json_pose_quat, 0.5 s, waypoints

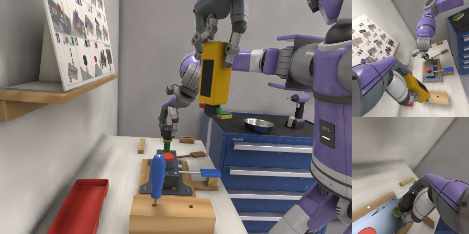R 457 -213 157, 1 1 -100, 38 -92 0, 48, tips 15 15 125, 24 77 125, 6 77 125, -10 42 56. L 425 115 408, -1 2 -100, -44 90 2, 35, tips 15 -20 124, 24 -71 126, 6 -70 126, -10 -43 56. Base. Camera 552 501 403, -16 -95 -26, -99 14 9
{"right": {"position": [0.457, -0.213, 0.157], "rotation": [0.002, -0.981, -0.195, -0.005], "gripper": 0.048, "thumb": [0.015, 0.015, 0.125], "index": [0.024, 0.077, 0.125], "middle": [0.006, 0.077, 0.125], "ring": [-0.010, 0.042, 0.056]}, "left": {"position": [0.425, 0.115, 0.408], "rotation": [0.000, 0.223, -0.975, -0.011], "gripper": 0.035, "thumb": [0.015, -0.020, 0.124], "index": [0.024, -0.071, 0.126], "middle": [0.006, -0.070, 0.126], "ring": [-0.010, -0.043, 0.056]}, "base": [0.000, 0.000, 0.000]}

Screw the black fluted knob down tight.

{"right": {"rotation": [0.000, -0.814, -0.581, 0.000], "gripper": 0.054, "thumb": [0.014, 0.012, 0.125], "index": [0.024, 0.080, 0.125], "middle": [0.006, 0.080, 0.125], "ring": [-0.010, 0.042, 0.059]}, "left": {"position": [0.425, 0.115, 0.409], "gripper": 0.020, "thumb": [0.021, -0.065, 0.106], "index": [0.021, -0.046, 0.117], "middle": [0.006, -0.050, 0.118], "ring": [-0.010, -0.044, 0.056]}}
